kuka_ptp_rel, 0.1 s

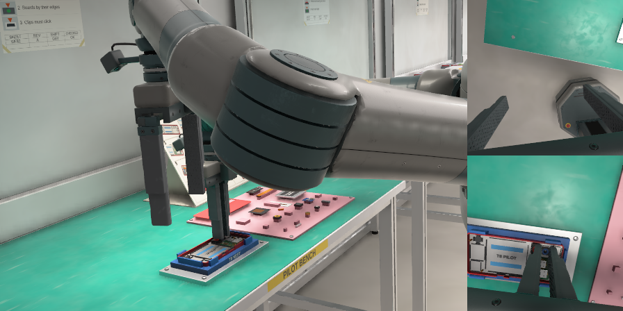R joints 87 29 -86 98 88 -93 89, 617 -115 36, 0 0 -100, -34 -94 0, 12. L joints 111 55 -85 108 -71 107 -123, 529 321 246, 0 0 -100, 0 -100 0, 128. Torso joints 588. Camera 233 1052 476, 27 -94 -22, -96 -27 -7

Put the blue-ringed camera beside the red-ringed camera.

R: PTP_REL {A1 0.01, A2 -0.04, A3 -0.01, A4 -0.01, A5 0.04, A6 -0.06, A7 -0.46}
R: GRIP(27.2)
